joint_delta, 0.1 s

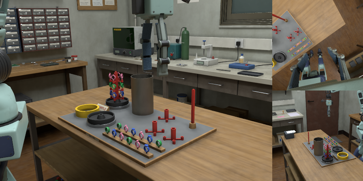R joints 16 11 -4 96 1 73 -24, 451 -150 312, -1 0 -100, 6 -100 0, 83. Torso joints 403. Base. Camera 215 -782 429, 27 93 -26, 96 -29 -3

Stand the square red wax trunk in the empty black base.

R462548525462496487525467 B500500500
